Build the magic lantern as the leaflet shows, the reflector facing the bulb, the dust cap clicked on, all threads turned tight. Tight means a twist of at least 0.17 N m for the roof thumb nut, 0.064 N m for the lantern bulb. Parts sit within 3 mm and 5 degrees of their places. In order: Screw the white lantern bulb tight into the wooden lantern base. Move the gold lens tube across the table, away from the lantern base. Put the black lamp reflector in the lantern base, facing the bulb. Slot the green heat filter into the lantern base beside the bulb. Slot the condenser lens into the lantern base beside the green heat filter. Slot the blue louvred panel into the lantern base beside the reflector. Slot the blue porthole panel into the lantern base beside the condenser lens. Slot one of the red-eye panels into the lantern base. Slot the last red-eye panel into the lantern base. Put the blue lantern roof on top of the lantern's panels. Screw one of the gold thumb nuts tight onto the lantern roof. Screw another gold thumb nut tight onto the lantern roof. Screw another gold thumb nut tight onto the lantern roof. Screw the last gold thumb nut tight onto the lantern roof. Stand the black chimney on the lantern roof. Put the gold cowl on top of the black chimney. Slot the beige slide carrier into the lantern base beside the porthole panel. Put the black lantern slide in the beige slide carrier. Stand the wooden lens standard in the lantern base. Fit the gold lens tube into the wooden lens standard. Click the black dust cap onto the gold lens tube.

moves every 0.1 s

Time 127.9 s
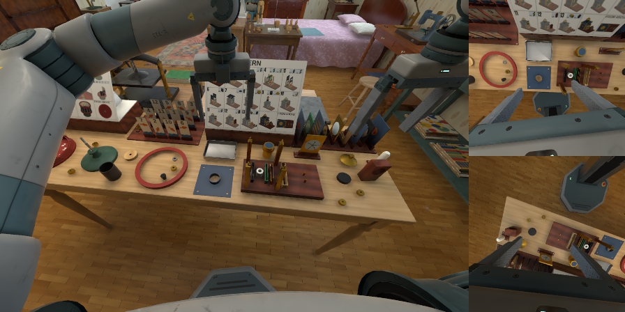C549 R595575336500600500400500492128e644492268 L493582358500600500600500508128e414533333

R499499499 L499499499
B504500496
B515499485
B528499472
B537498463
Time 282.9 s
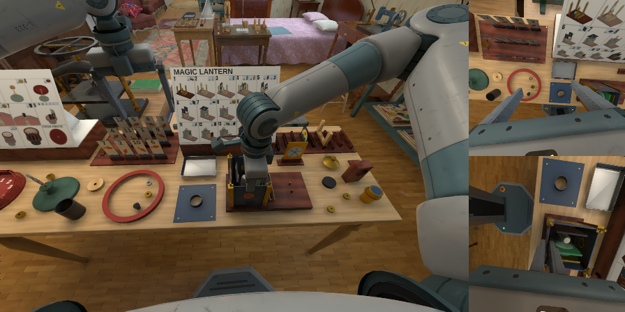C549 R512616318501600500497500600010e590526339 L435578359500600500597500526128e370529308

R473447501500499500500e480463495
R451461504e456474503
R434481506500499500500e437489510
R423499507500499500500e424502513
R420511507500499501540e420510511
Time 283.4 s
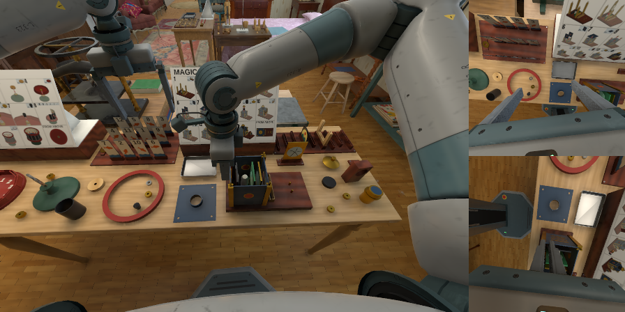C549 R491605321501600500496500600010e573517340 L436578359500600500597500526128e370529308

R422523506500498501540
R428535505501498501540
R441550505501499501530
R455563504
R472573502
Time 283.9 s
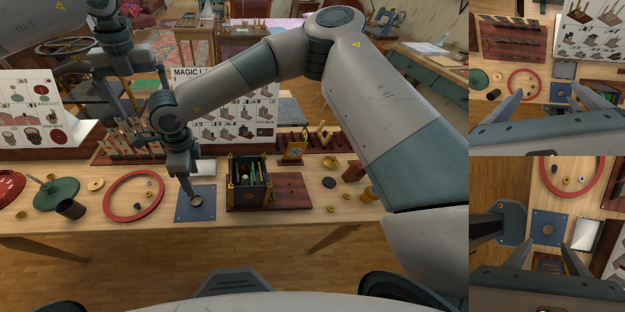C549 R466622323501600499494501600076e546528343 L436578359500600500597500526128e370529308

R486575501
R495568500e487545504
R500555499
R501535499
hold
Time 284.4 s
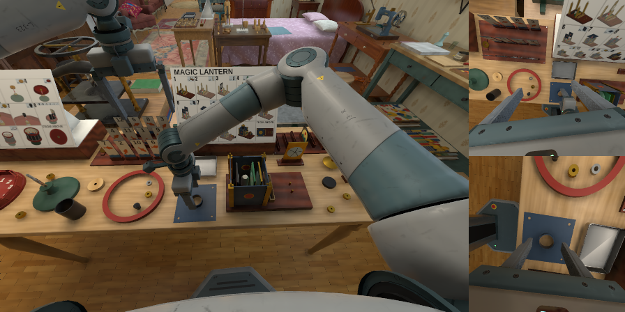C549 R463644323501600500494500600076e539544345 L436578359500600500597500526128e370529308

hold
hold
hold
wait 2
R502507498
R503515498
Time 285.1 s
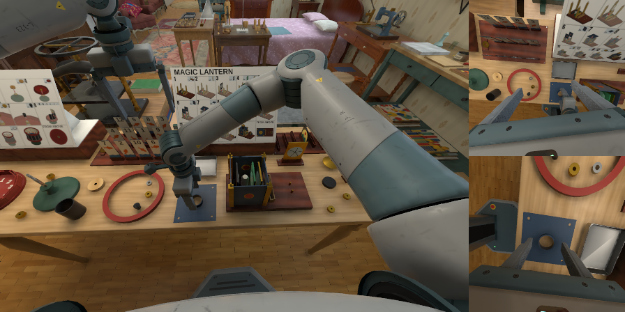C549 R464646323500600500494500600076e539545345 L436578359500600500597500526128e370529308

R503521498
R503521499
R501515499
hold
hold
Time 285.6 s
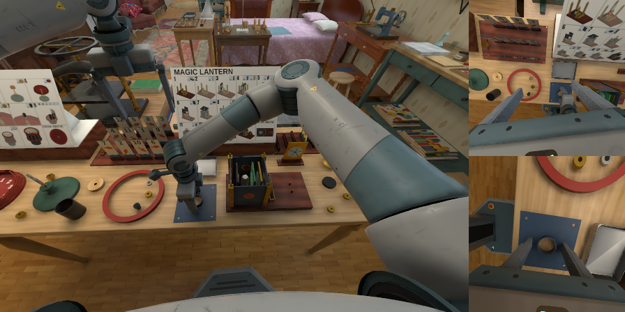C549 R464653323500600500494500600076e538550345 L436578359500600500597500526128e370529308

hold
R501499499500500501460
R501499499500500500460
R502499499500500500460
R501499499500500500490
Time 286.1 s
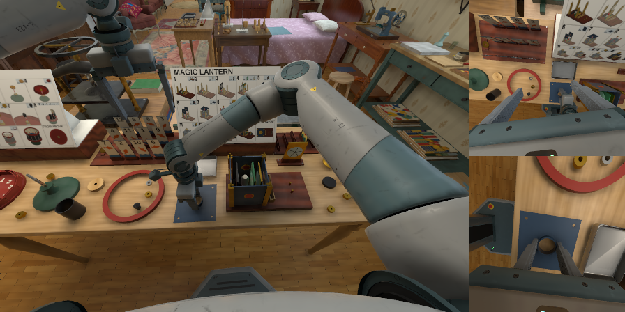C549 R464653323500600500494500600048e538551345 L436578359500600500597500526128e370529308

R501499499500500500490
R501499499500500500490
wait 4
R501484499
R501468499
R501447499
R501433499e510455498
R502424499
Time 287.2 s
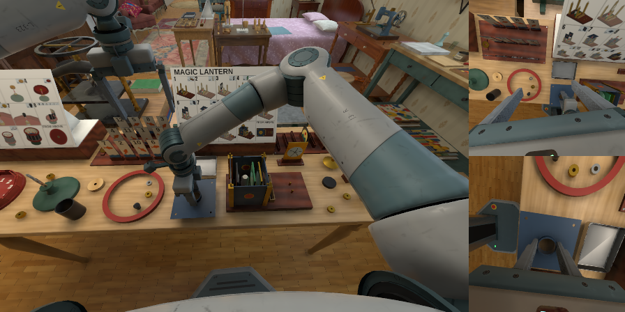C549 R464640323500600500494500600048e540542345 L436578359501600500597500526128e370529308

R504420500
R512421500
R523425503
R540436506
R555449509500501500500e561469495
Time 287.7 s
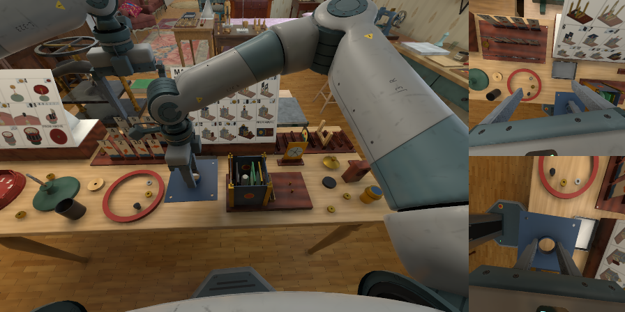C549 R470611324500600500494500600048e550523343 L436578359501600500597499526128e370529308

R568465511e572479494
R575478513e578487492
R579488513
R580493513500501499500
R578496513
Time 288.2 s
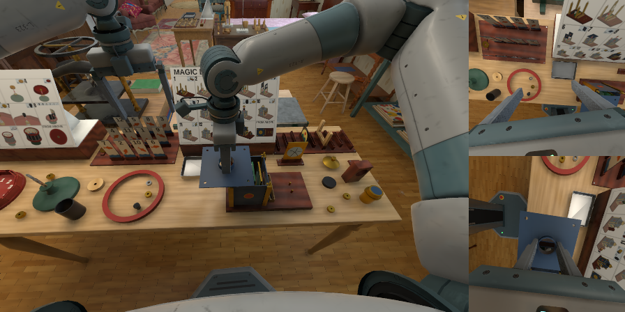C549 R497601329499600500495500600048e580517339 L436578359501600500597499526128e370529308

R573500512500501499500
R556510509
R538518505e534517492
R520518502e517512497
hold
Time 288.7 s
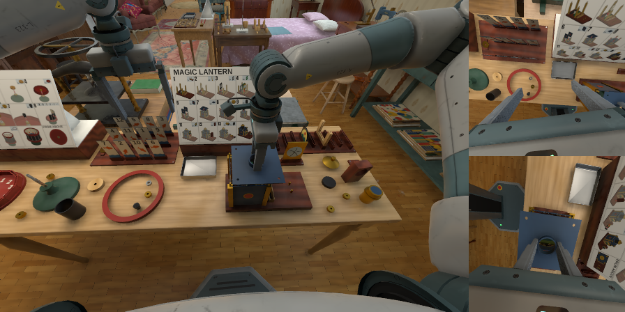C549 R517604333500600500496500600048e601522334 L435578359500600500597500526128e369529308

hold
hold
hold
hold
hold
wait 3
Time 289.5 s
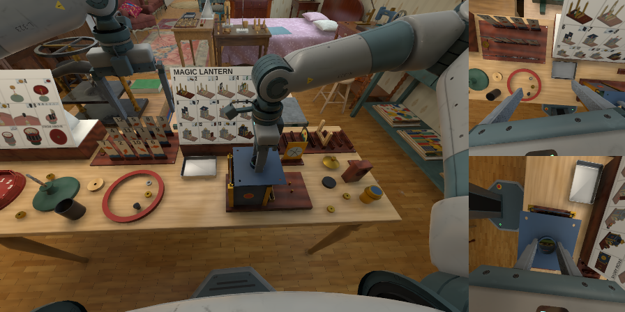C549 R519606333500600500496500600048e602522334 L435578359500600500597500526128e370529308

R494500499
R487502500
R482503500
R481504499500501501500
R486504499
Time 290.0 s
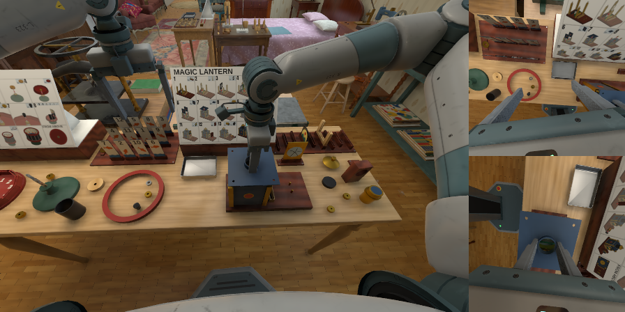C549 R513608333500600500497500600048e597523336 L436578359500600500597500526128e370529308

R492505498
R497507499
R499509499
R500507499
hold
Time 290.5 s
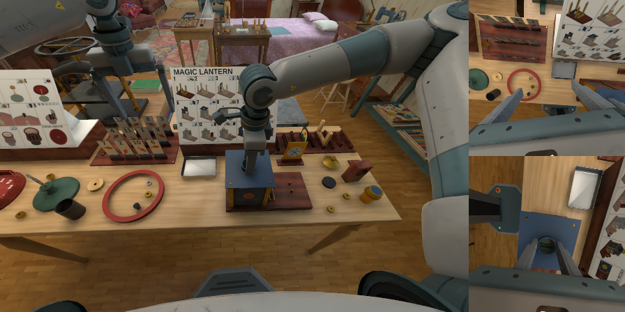C549 R512611333499600500497500600048e595525338 L435578359500600500597500526128e370529308

hold
hold
hold
R501505499
R501510499
R501510499
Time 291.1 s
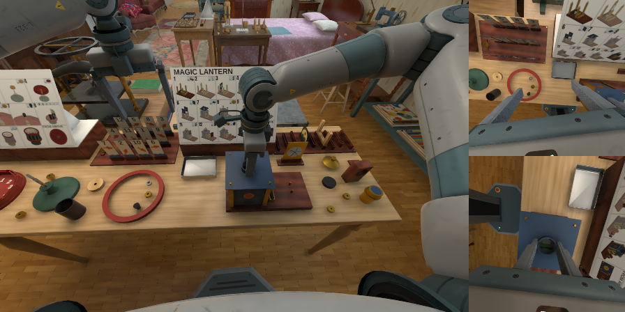C549 R512613333499600500497500600048e595526338 L435578359500600500597500526128e370529308

hold
hold
hold
R500501499500500500512
hold
hold
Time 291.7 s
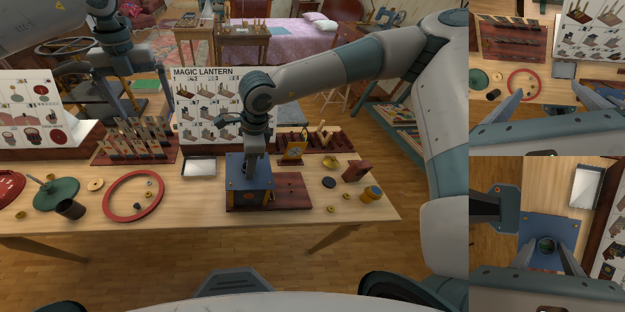C549 R512614333499600500497500600060e595527338 L435578359500600500597500526128e370529308

hold
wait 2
R501483499e501487496
R505468499500499500500
R522459498500496500500
R542464496500493500500
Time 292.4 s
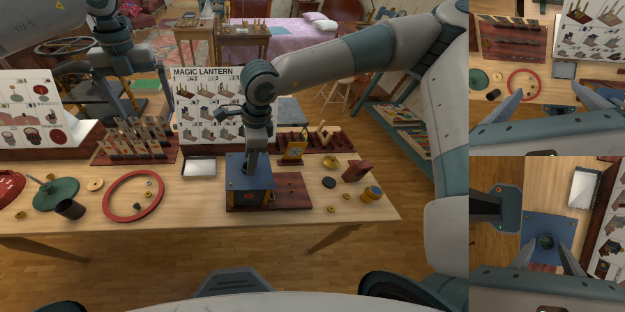C549 R512609333499600500497500600060e597522336 L436578359500600500597500526128e370529308

R563484495500491500500
R575505495500489500500e573516465
R581521495500488499500e577526460
R583528495500488499484e575531454
R583531494500488499500e573532447
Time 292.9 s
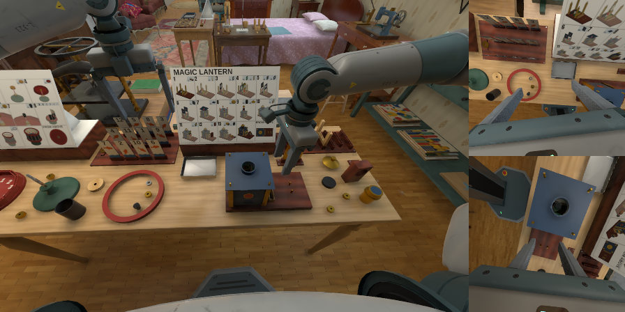C549 R540608332499600500481500598059e624527322 L435578359500600500597500526128e369529308

R582530494500487499500
R582531494500487499500
R583531494500487499500
R583531494500488499500
R583531494500488499500
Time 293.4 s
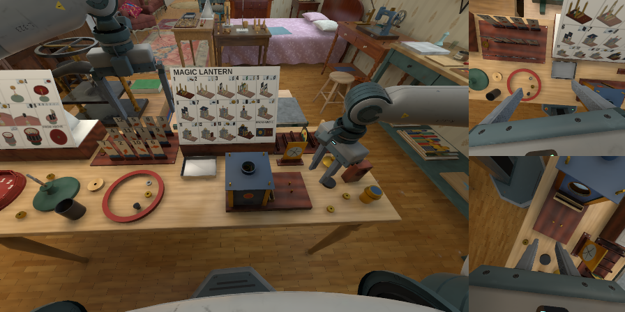C549 R573620331499600500465500594044e650541296 L435578359500600500597500526128e369529308

R582530494500488499500
R581531494500488499500
R574538495501489499500
R564546495501490499500
R545549496
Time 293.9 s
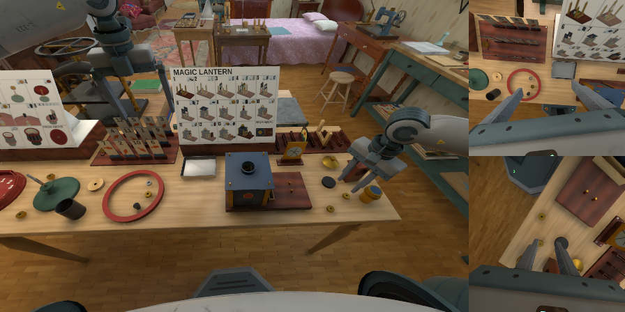C549 R601633329498600500452499588044e663551270 L435578359500600500597500526128e369529308

R526545498500496499500
R511531499500498499500
hold
hold
hold
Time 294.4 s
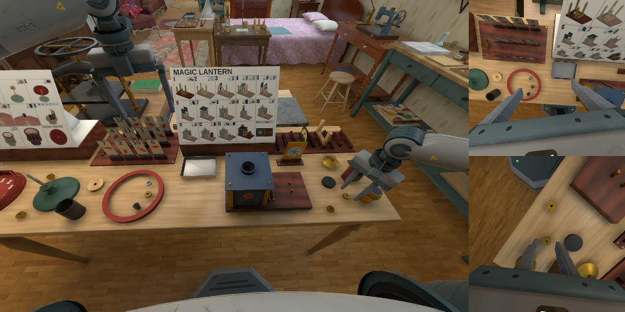C549 R610647329499600499447500585044e663554267 L435578359500600500597500526128e369529308

hold
R500499499
Re500497504
hold
R499499499
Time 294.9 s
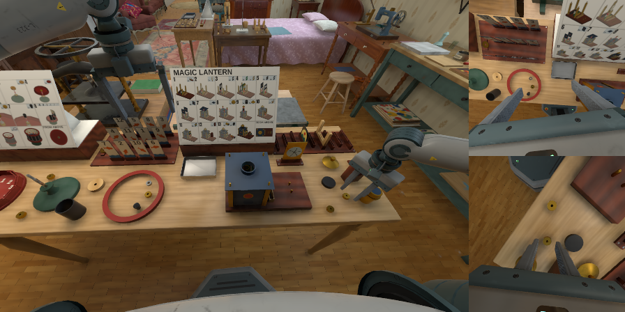C549 R610647329499600500447500585044e663554267 L435578359500600500597500526128e369530308

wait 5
R498498499
hold
hold
hold
hold
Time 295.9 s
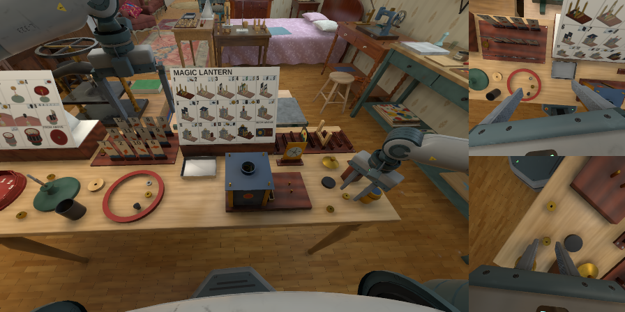C549 R610647329499600500447500585044e663554268 L435579359500600500597500526128e369530308

R499506499501500499500
R499512499
R498518498
R499518499
R499513499
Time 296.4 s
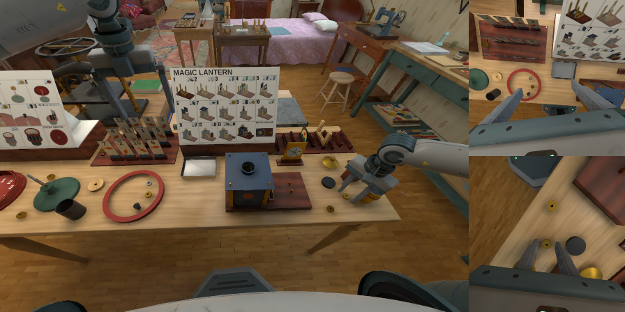C549 R609653328500600500447500585044e663554269 L435579359500600500597500526128e369530308

hold
hold
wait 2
R499499499500499500460
R499499499500499500460
R499499499500500500460
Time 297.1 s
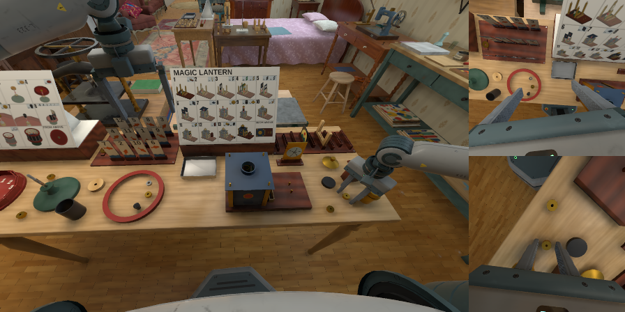C549 R609654329500600500447500585044e663555270 L435579359500600500597500526128e369530308

hold
hold
R500499499500500500477
hold
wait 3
R497482500500499500500
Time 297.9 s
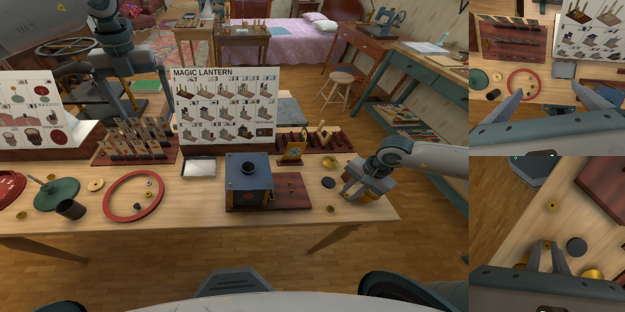C549 R610654329500600500447500585023e663555270 L435579359500600500597500526128e369530308

R493465501500496500500
R479448505500488500500
R463442508500478499500e492483525 Le501502501
R446446513500467499500e482478549
R433453517500460499500
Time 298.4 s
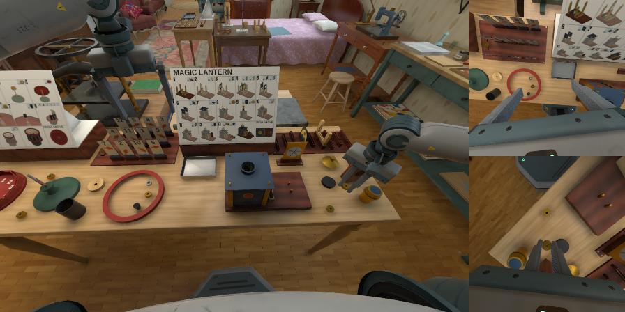C549 R600637331500600501432499573023e661550275 L435578359500600500597500526128e369530308

R425460519499455500500
R422463520499453500500
R421464519500452500500e453472574
R420464519500452500500e448470571
R420464519500452500500e443470567
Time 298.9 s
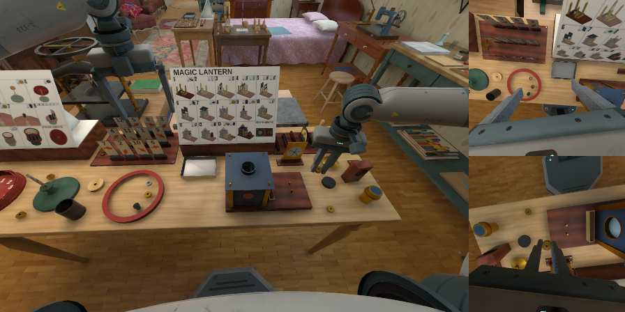C549 R571622339501600500402501518023e646540303 L435578359500600500597500526128e369529308

R420465519500452500500e437471563
R420465520500452501500e435474557
R420465519500452501500e432477552
R422465519500453501500e431479546
R426469518500456500500e434483540
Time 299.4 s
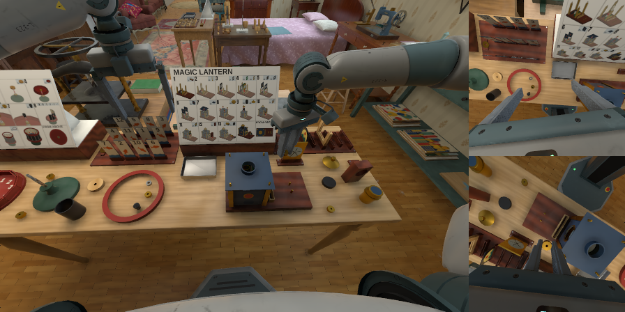C549 R540608347501600500411501455023e621529325 L435578359500600500597500526128e370529308

R441486514500465501500e445494531
R458503509500475501500
R477511504500486501500
R490508502501493501500
hold
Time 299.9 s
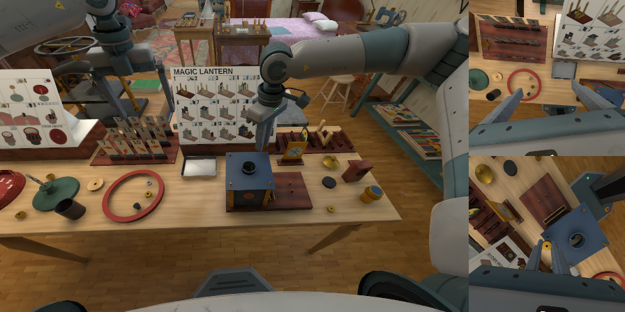C549 R523607351500600500431500427022e606528334 L436578359500600500597500526128e370529308

hold
hold
hold
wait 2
R501499499
R502499499
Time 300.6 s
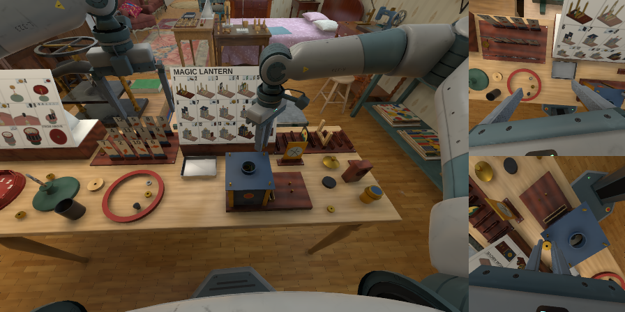C549 R523607351500600500432500427022e606528334 L435578359500600500597500526128e370529308

hold
hold
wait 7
R504500495
R508502492
R509503491
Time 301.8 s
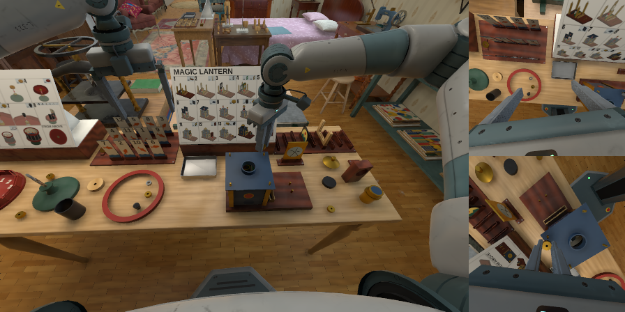C549 R524607351500600501432500427022e607528333 L436578359500600500597500526128e370529308

R508504492
R506504494499500500500
R503505496
R502507498
R501509499
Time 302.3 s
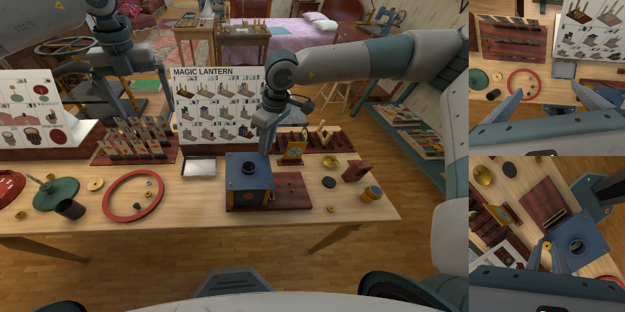C549 R526610349500600500432500427022e609530333 L435578359500600500597500526128e370529308

R500507499
hold
hold
hold
hold
R501502499
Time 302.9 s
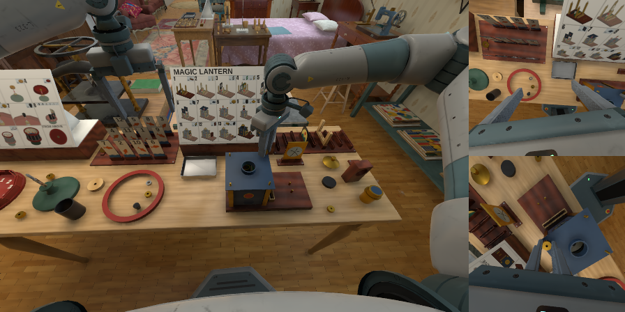C549 R526612349500600500432500427022e609531333 L435578359500600500597500526128e370529308

R501504499501502500500
R501504499501513500500
R501502500500528500500e497498501
R501501500500545500500
R500501500500559500500
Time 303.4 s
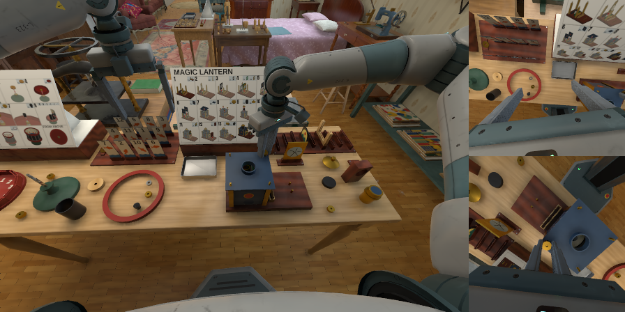C549 R526613349500600500413500451022e609531333 L436578359500600500597500526128e370529308

R500501500500568500500e498494500
R500501500500572500500
R500501500500573500500
R500501500500573500500e497493500
R500501500500574500500
